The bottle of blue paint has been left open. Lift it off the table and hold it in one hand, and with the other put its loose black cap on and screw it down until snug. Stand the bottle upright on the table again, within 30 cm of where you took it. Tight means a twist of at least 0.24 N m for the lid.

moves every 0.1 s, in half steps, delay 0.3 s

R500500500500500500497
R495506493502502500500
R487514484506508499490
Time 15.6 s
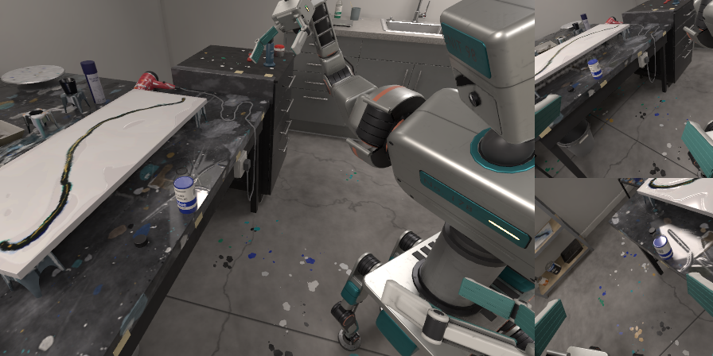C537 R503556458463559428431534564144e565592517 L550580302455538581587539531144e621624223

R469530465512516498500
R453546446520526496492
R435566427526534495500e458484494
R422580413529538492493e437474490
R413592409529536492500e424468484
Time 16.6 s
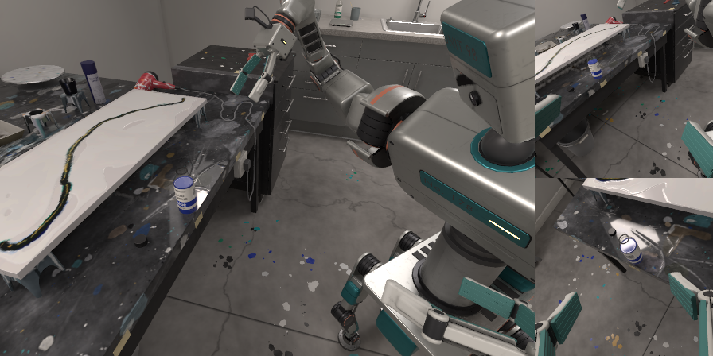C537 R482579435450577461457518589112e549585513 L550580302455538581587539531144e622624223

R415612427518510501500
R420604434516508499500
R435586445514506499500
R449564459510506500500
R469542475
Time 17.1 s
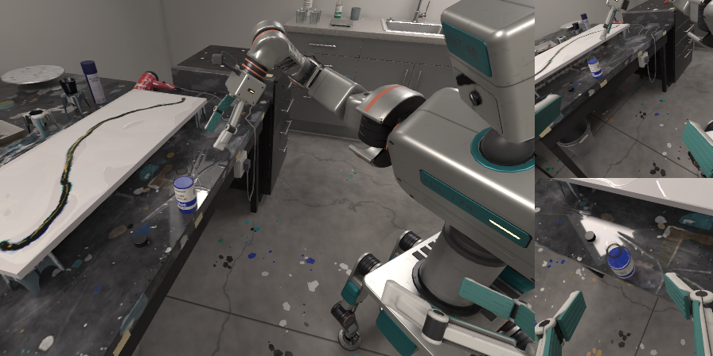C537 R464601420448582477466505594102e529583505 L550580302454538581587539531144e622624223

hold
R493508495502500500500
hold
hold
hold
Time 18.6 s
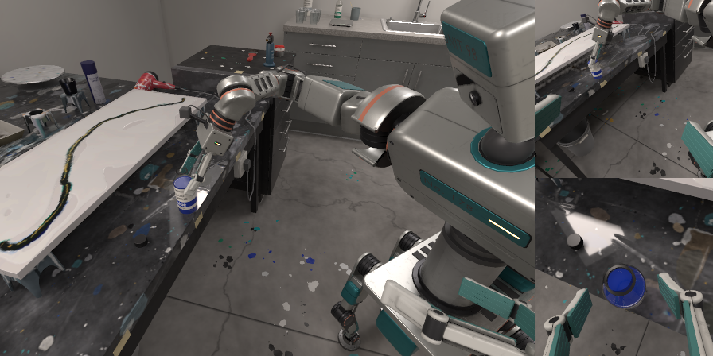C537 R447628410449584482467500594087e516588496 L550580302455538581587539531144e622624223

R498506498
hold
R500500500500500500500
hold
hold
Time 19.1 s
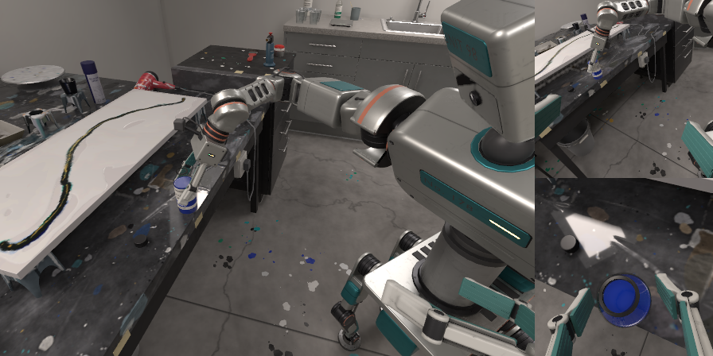C537 R444632409448583482467500594059e516589495 L550580302455538581587539531144e622624223

R500498500 L498502500
R500486500500500500496 L489506504502498500500
R500472498 L474514511504494497494
R500446492500498500500 L451526521507490495500
R502430479500494500500 L428538530509486492488
R506434448500484500500e465494468 L404552539512482490500
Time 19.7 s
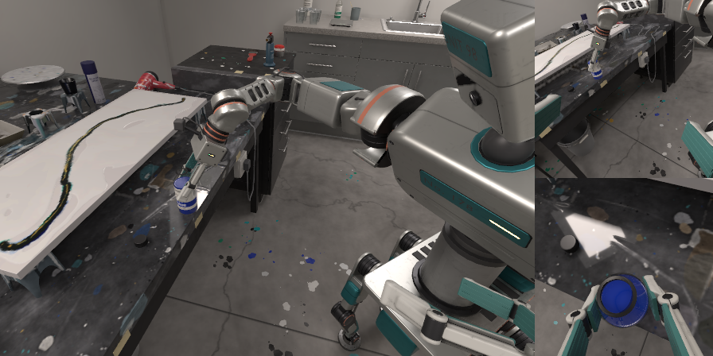C537 R444631409448584482467500594051e515589495 L549581302454537581587539531144e621625223

R512452412500474500500 L386560544514478489494
R515472385500466500500 L377566550516476489500
R519484372500462500500 L372568553516476489494e441550564
R518490370500462502500 L372566555516476489500e440550570
R520494368498460502500 L370568557516476489495
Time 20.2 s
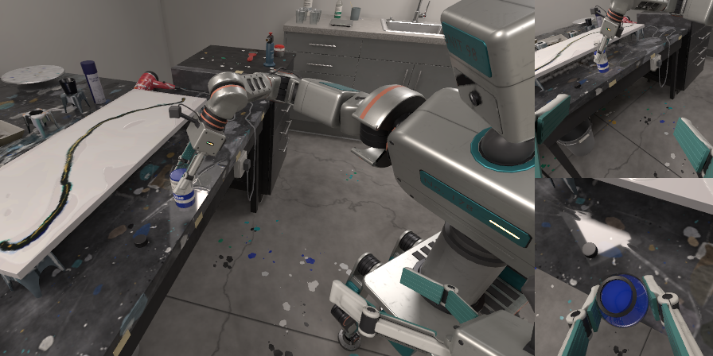C537 R445620399450584477458500591051e508589487 L532590309448535578585530543126e612632231

R520496368498460500500 L371568559517476491500
R518496368498460500500 L371568561517476491495
R518496379500464500500 L371566561517478491500
R516496391500468500500 L371566561515478491496
R514498414498474500500 L371566561515478493500e444532600
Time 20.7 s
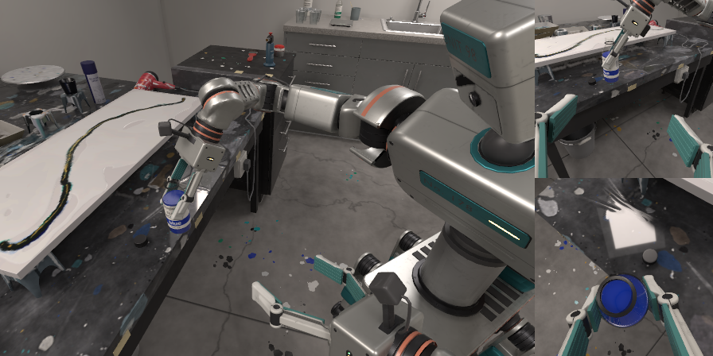C537 R448619372458584464435500576051e496591471 L506603321439530573579518559111e600641246

R511498439498482500500 L373564563515478493496e449528605
R505498464498488500500 L385560558515480493500e454524600
L399550550513484495500e460514589
L422540539509486496500
L444530527
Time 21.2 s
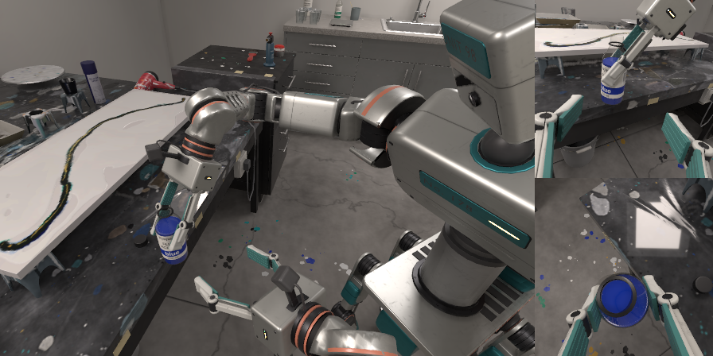C537 R451619353466584457422500562051e490592459 L480616334431527567571506570101e589646265

L466518517
L483508505502496500500
L494504501
hold
hold
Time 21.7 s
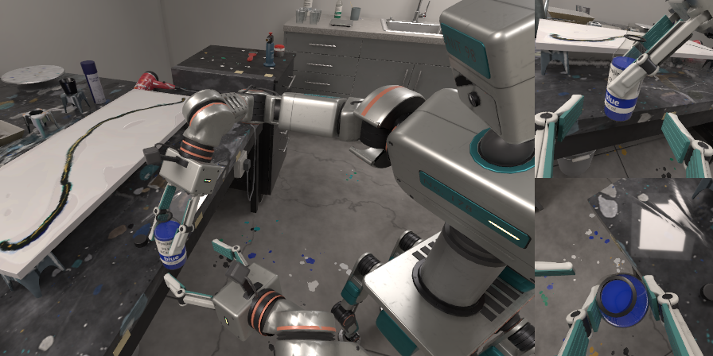C537 R451618352467583456420500560051e490592458 L467623341427525564566501575101e585647275

hold
L489502508500500500496
L479508518500500500490
L460514534
L444520547500500500489
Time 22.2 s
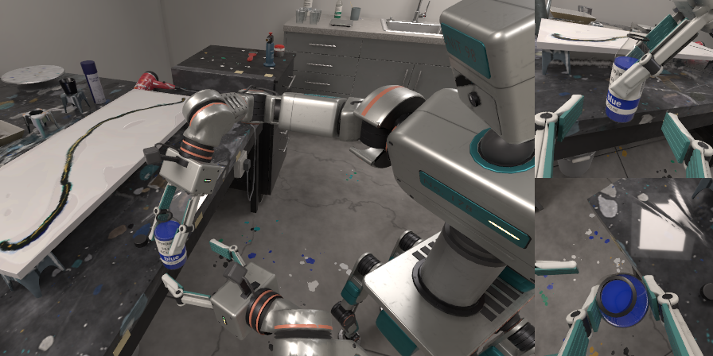C537 R451618352467584456420500560051e490593458 L466623341426525563565500576101e585647275

L433522555
L434522557e456460545
L444518549e464462533
L458514536e471466518
L475508521e483478509
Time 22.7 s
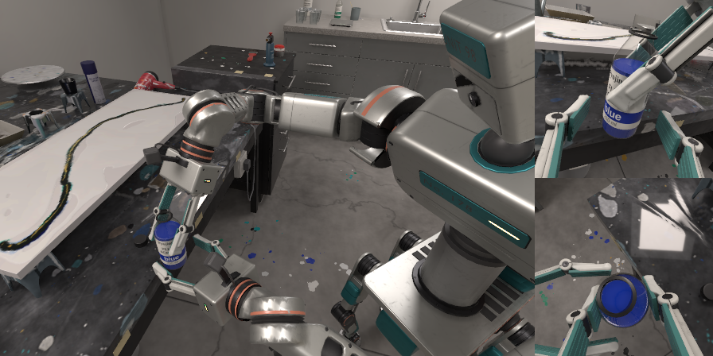C537 R451618352467584456420500560051e490592458 L455627350427525564566500575087e578642284

L487504509500498500460
L496502503500498500460
L500500502500500500460
L500500500500500500470
hold
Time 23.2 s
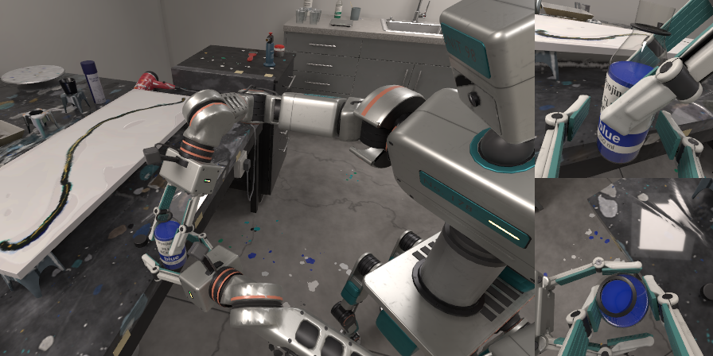C537 R451618352467583456420500560051e490592458 L450629355426525563565500576075e574638287

L500498500
R502500500500500500534 L500498500500500500493
L500500500500500500504
hold
R500500500
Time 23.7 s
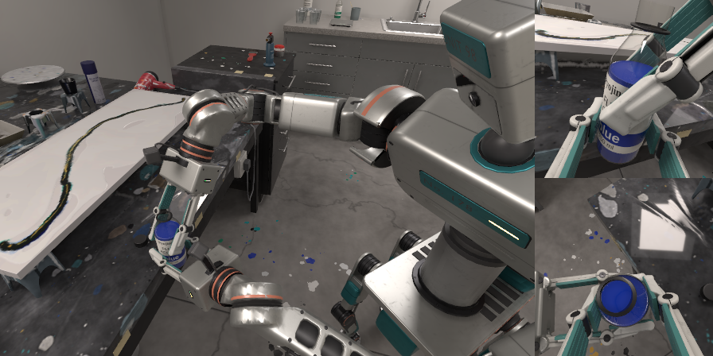C537 R451618352467583456420500560051e490592458 L450629355426525563565500576050e574638287

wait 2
R500498502
R505488507
R511472514
R521448526
R530424539
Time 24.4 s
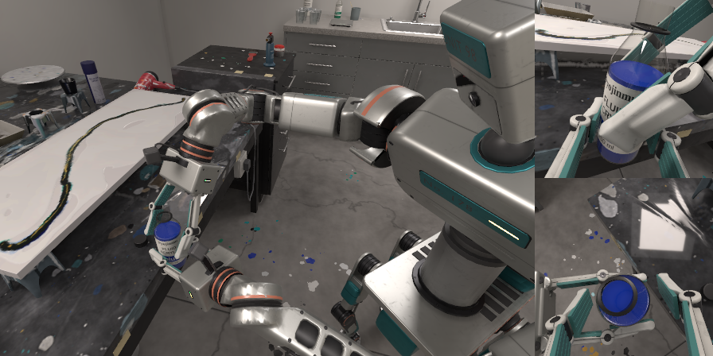C537 R451618352467584456420500560085e490592459 L450629355426525563565500576050e574638287

R535402556504498501500
R531396567508492500493
R495440568526474499500
R448502561542454498487
R411558547554440494500
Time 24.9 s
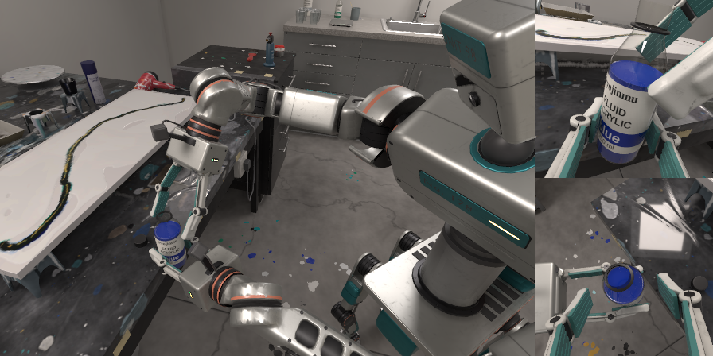C537 R456605359467584457420499560085e492585464 L450629355426524563565500576050e574638287

R393588539555434492494
R389598535553430490500 L500496500
R388600533549430489496
R396596530542436488500
R407584526536442487500
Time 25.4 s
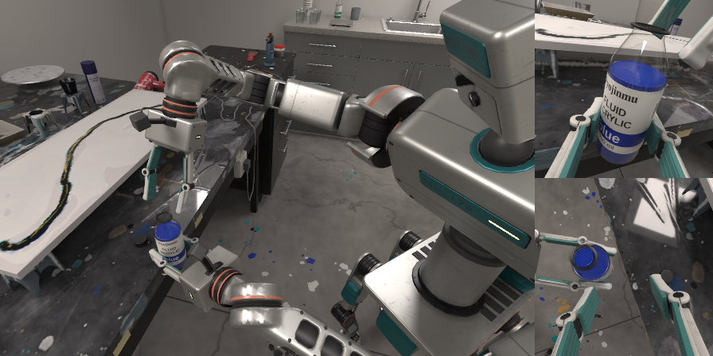C537 R444609370482595475404490527066e489578455 L450630355426525563565500576050e574638287

R428564520528454489500
R448544514519468492500
R469526508511480496500
R485514505506490499497
R494506501502496502500
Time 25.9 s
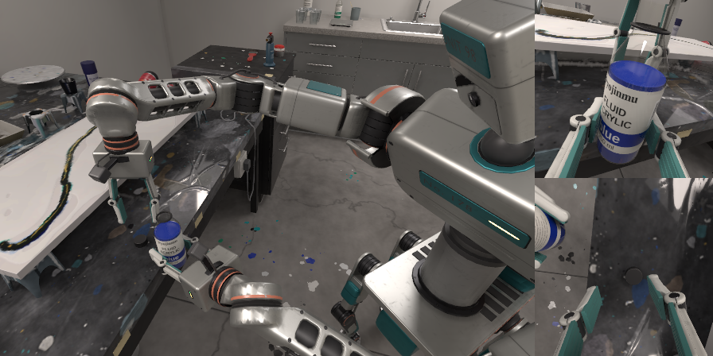C537 R425626376499600496401499484062e485574435 L450629355426525563565500576050e574638287

hold
hold
hold
hold
hold
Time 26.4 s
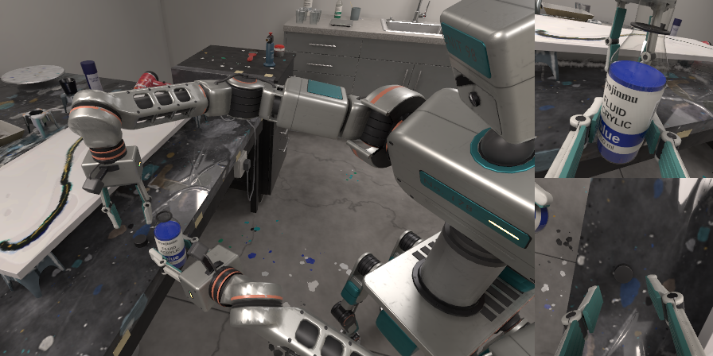C537 R422629376500600500402500478059e485574432 L450629355426525563565500576050e574638287

R502510500
R502524500500500500494
R502546500
R500562498500500500493
R502570498
R502566498
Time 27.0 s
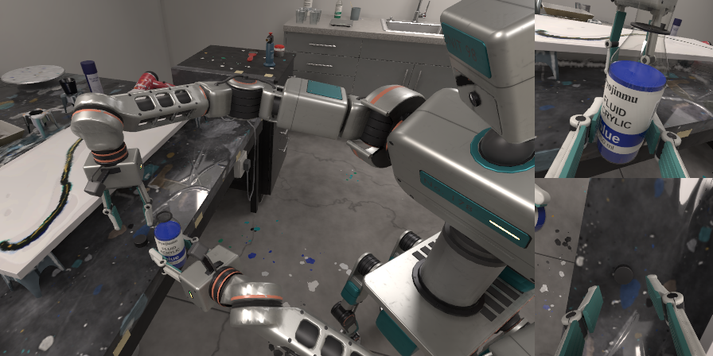C537 R422632376500600500402500478054e485576432 L450629355426525563565500576050e574638287

R502556500
R500542502
R500526500
R500514500500500500472
hold
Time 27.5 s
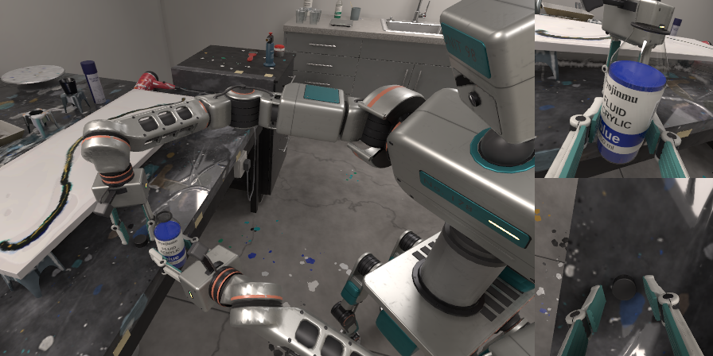C537 R422645376500600500402500478052e484583433 L450629355426525563565500576050e574638287

hold
hold
R500496500
R500484500500498500500
R500466500500496500500
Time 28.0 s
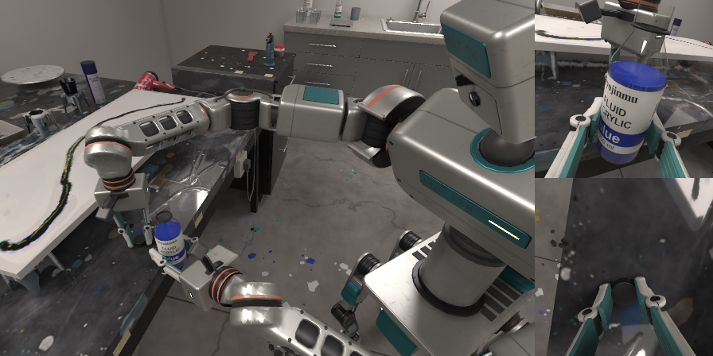C537 R422646376500600500402500478030e484584433 L450629355426525563565500576050e574638287

R502434500500492500490
R507406495500486500500
R520380486500478500500
R536364473500470500500
R550356464502466500500
R557356457502462500500
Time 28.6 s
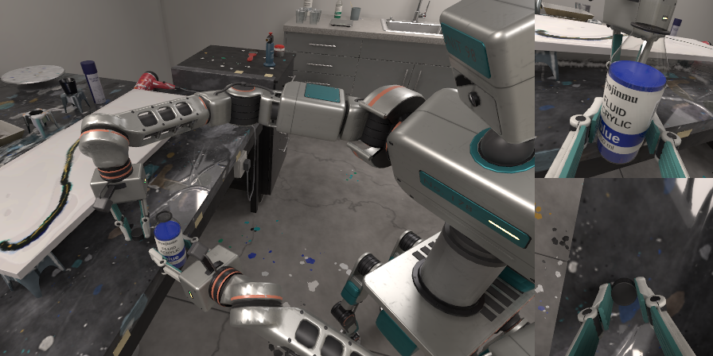C537 R423635376500600500404500473030e485576433 L450629355426525563565500576050e574638287

R561356456502462498500
R562358454500462498500
R566368451500462498500
R571388446500462500500
R577430443500466500500
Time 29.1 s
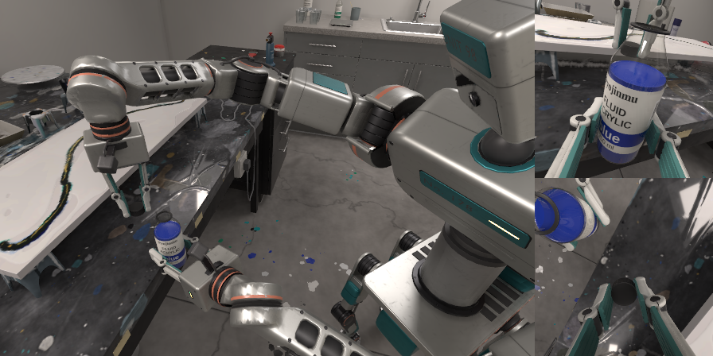C537 R433606368500600500413500450030e489559428 L450629355426525563565500576050e574638287

R575472445500472500500
R564502453500478498500e499504496
R548512464500486498500e495510495
R530510478500492498500e496512499
hold
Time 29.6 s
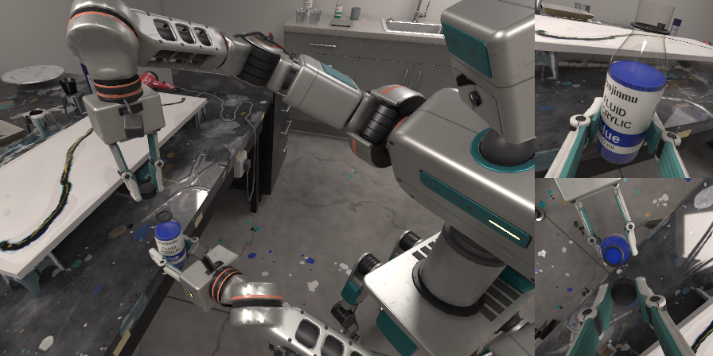C537 R447590357499600500428500431030e492550424 L450629355426525563565500576050e574638287

hold
hold
R500502500
hold
R500502500
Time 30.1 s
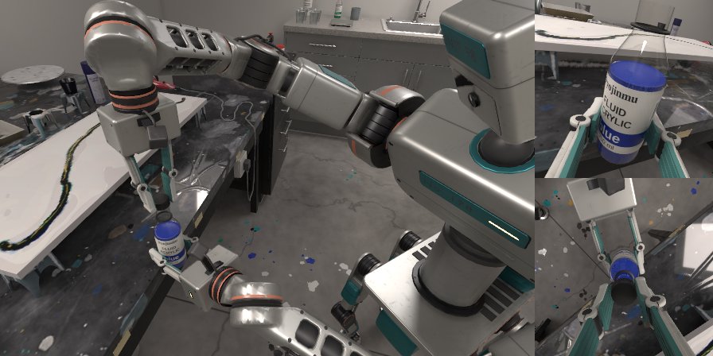C537 R452591353500600500431500427030e492551423 L450629355426525563565500576050e574638286

R500506498
R500510498
R500512498
R500510500
R500510500
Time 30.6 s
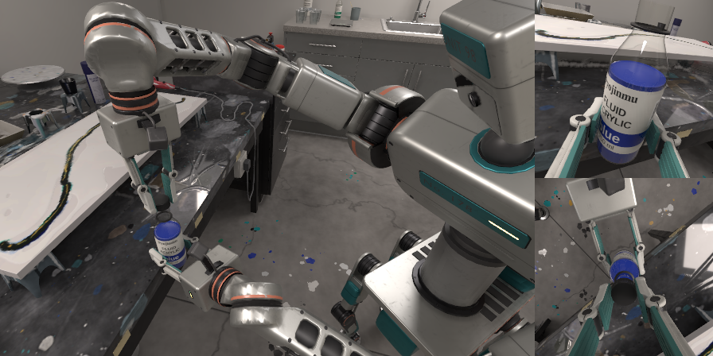C537 R452592353500600500431500427030e491551423 L450629355426525563565500576050e574638286

R500510500
R500512500
R500514500
R500514500
R500514500
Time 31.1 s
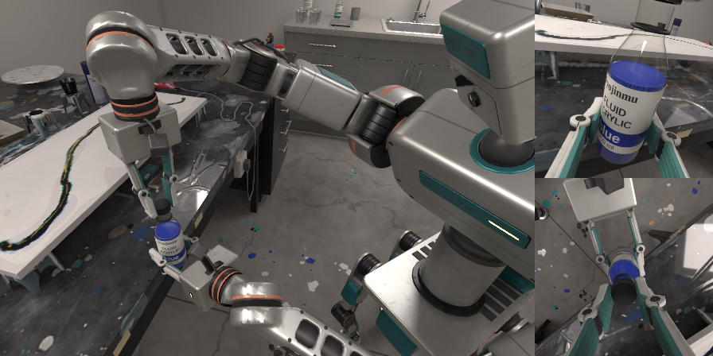C537 R452594353500600500431500427030e491553424 L450629355426525563565500576050e574638286

R500512500
hold
hold
hold
R500502500500512500500
